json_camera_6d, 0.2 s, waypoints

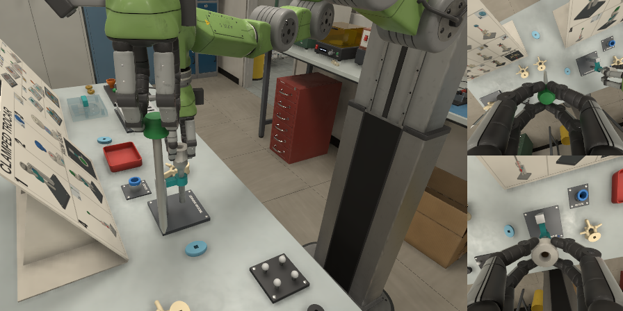R -116 -11 707, -4 86 52, -29 -50 81, 17, tips 19 -16 145, 18 17 145, -18 17 145, -18 -17 145. L -90 -42 379, -4 86 52, -7 -52 85, 1, tips 19 10 145, 18 -7 145, -18 -5 145, -18 6 146. Base. Camera 1389, 4 -86 -52
{"right": {"position": [-0.116, -0.011, 0.707], "rotation": [-0.955, 0.120, -0.272, -0.295, -0.503, 0.813], "gripper": 0.017, "thumb": [0.019, -0.016, 0.145], "index": [0.018, 0.017, 0.145], "middle": [-0.018, 0.017, 0.145], "ring": [-0.018, -0.017, 0.145]}, "left": {"position": [-0.090, -0.042, 0.379], "rotation": [-0.997, 0.004, -0.077, -0.068, -0.518, 0.853], "gripper": 0.001, "thumb": [0.019, 0.010, 0.145], "index": [0.018, -0.007, 0.145], "middle": [-0.018, -0.005, 0.145], "ring": [-0.018, 0.006, 0.146]}, "base": [0.000, 0.000, 0.000]}

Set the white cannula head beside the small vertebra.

{"right": {"position": [-0.116, -0.014, 0.705], "rotation": [-0.692, 0.352, -0.630, -0.721, -0.381, 0.579], "gripper": 0.002, "thumb": [0.018, 0.007, 0.133], "index": [0.019, -0.018, 0.125], "middle": [-0.017, -0.018, 0.125], "ring": [-0.017, 0.018, 0.126]}, "left": {"position": [-0.090, -0.043, 0.380], "rotation": [-0.997, 0.004, -0.077, -0.068, -0.518, 0.852], "gripper": 0.000, "thumb": [0.018, 0.004, 0.143], "index": [0.018, 0.003, 0.141], "middle": [-0.018, 0.005, 0.140], "ring": [-0.018, -0.005, 0.141]}, "base": [0.000, 0.000, 0.000]}
